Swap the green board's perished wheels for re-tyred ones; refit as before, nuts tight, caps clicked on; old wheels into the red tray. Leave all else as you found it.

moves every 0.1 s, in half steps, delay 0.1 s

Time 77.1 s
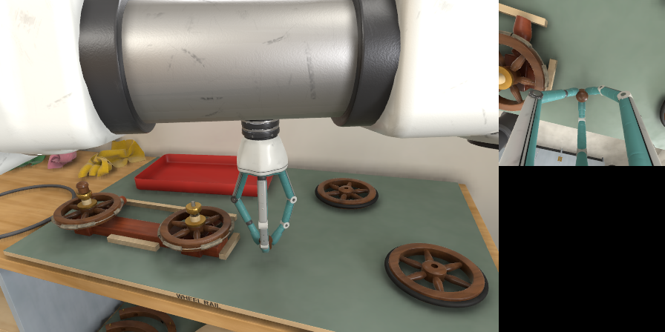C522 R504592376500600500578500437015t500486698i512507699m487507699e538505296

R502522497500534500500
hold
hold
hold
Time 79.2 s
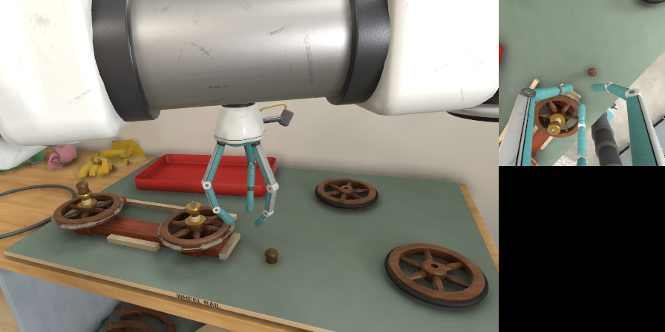C522 R493577380500600501469501405044t500472700i525514699m475514699e538502302

R420458527499620502500
R418464529499620502500e487484575
R418472529499618502500e484482575
R429492525500610500500e483488562
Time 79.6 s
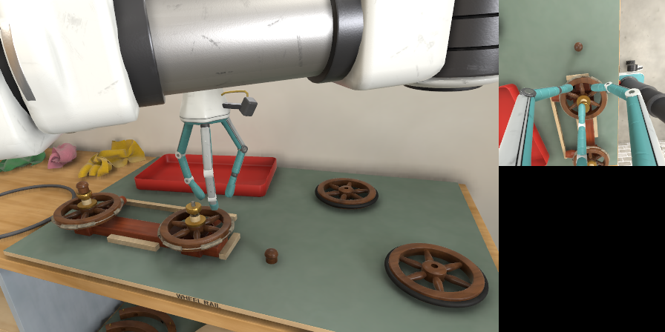C522 R479570385500600500412500453044t500472700i525514699m475514699e536499316

R443512520500596500500e486498549
R463528513500562500500
R482540504500530500500
R496534499
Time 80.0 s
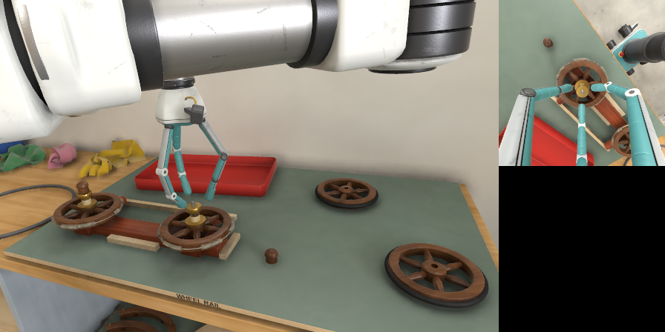C522 R470573389501600500400501504044t500472700i525514699m475514699e533498328

R498526496
R497514498
hold
hold
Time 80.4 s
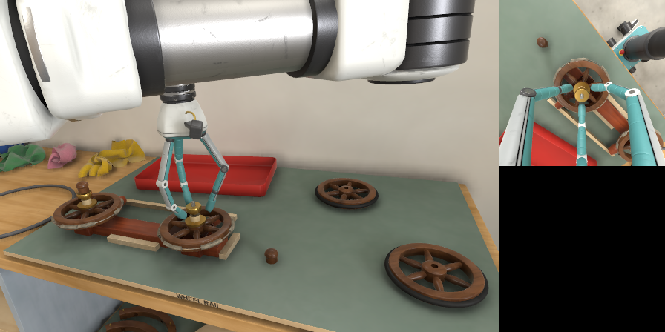C522 R470578389500600500400500505044t500472700i525514699m475514699e533500328

hold
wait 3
R498496499500496500500t500506500i496498500m504498500
R497496500500490500500t500511500i491495500m509495500
R497496500500482500500t500511500i490495500m510494500
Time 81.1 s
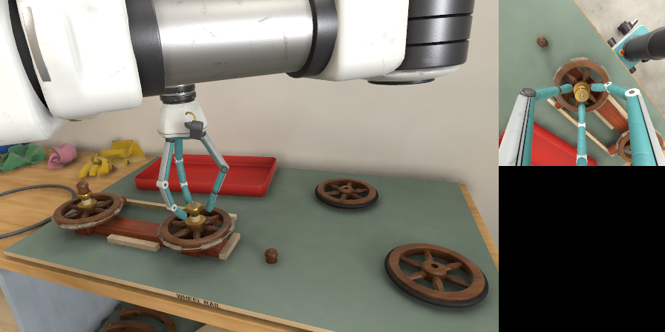C522 R470578389500600500400500505042t500473700i524514699m476514699e533500328

R496498499500472500500t500503499i497498499m504498499
R497498498500450500500t500507497i492495497m507496497
R497498498500428500500t500509496i489493496m510495496
R497496498500404500500i490493497
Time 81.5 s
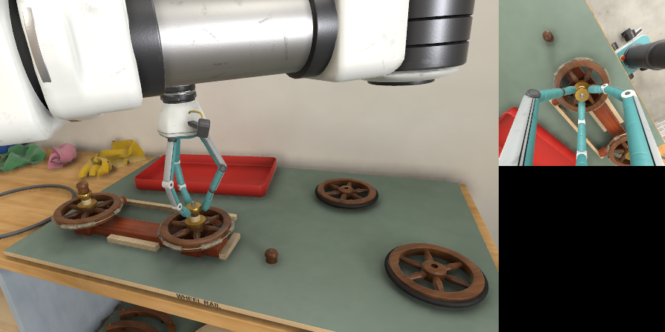C522 R470578389500600500401500487027t500481699i517510699m483509699e533501328

R496496499500386500500t500509498m511496497e502498494
R496496499500376500500
R496496499500374500500i492492497
R497496498500374500500
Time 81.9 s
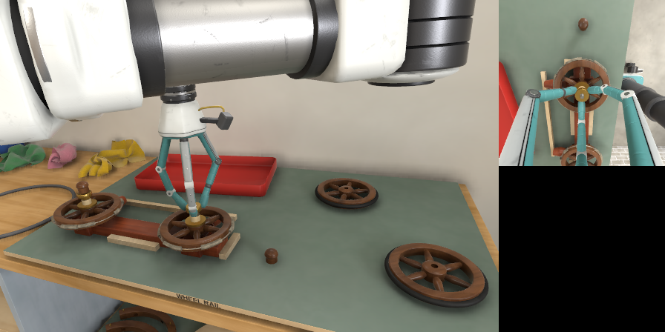C522 R470578389500600500431500428025t500482699i516510699m483509698e533501328

R497496498500372500500e504498491
R498496499502372501500
R498496499502372501500
R498496499500374500500i490492496m511495496e502500491
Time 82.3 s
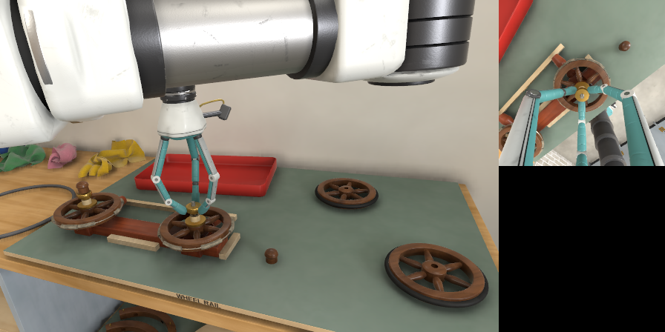C522 R470578389500600500504500400025t500482699i517510699m483509699e533501328

R497498498501374498500
R497496500501374498500i491492497m511495497
R497498498500372500500
R498496499500372500500e503498492
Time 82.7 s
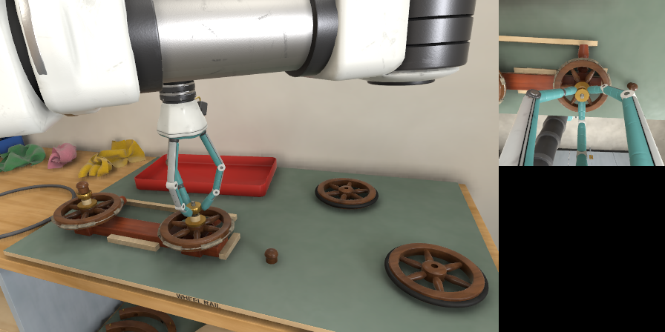C522 R470578389500600500575500434025t500482699i517510699m484509698e533501328

R498496499500372500500
R497496500500374500500
R497496500500374500500
R497498500500374500500e502498494
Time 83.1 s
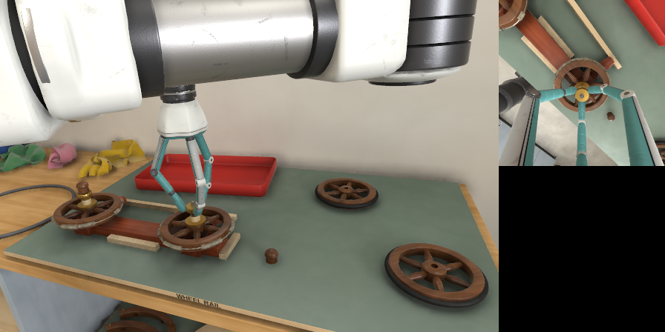C522 R470578389500600500600500508025t500482699i516510699m483509699e533501327

R497496500500372500500
R497496500500372500500
R497498500500376500500t500510497i490491496m513495496
R497498498500390500500t500511496i488490495m514494495e503498492
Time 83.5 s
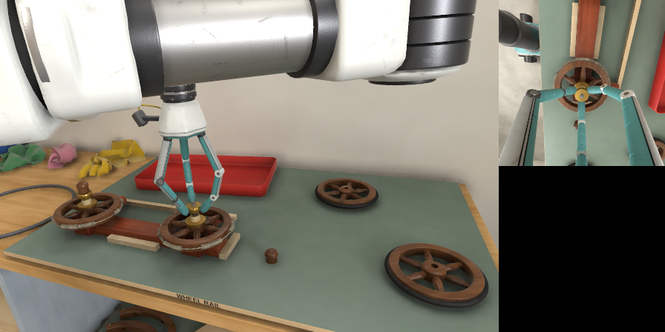C522 R470578389500600500563500578025t500482699i516509699m483509699e533500328

R497496498500412500500t500513496i486490494m516492494
R496496499500446500500m515492494
R497496500500476500500
Rt500510497i488491495m512493496
